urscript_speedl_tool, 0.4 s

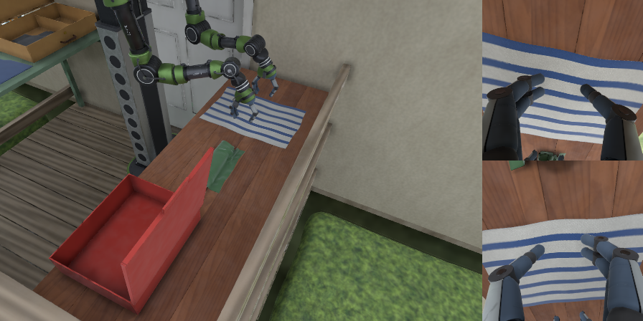R 41 896 1100, -3 100 1, -89 -3 46, 56, tips 0 -37 146, 12 36 147, -12 36 147. L 144 897 1299, -3 100 1, 92 3 -38, 55, tips 0 37 146, 12 -36 147, -12 -35 147. Base. Camera 973, 3 73 68, 100 -4 0

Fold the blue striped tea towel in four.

speedl(in_tool([0.002, -0.001, 0.001, 0.00, 0.00, 0.00]), a=5) # right
rq_move(142) # right
set_thumb([0.000, 0.000, 0.000]) # right
set_index([0.000, 0.000, 0.000]) # right
set_middle([0.000, 0.000, 0.000]) # right
speedl(in_tool([-0.002, 0.001, 0.000, 0.00, 0.00, 0.00]), a=5) # left
rq_move(143) # left
set_thumb([0.000, 0.000, 0.000]) # left
set_index([0.000, 0.000, 0.000]) # left
set_middle([0.000, 0.000, 0.000]) # left
set_base([-0.010, 0.028, 0.018])
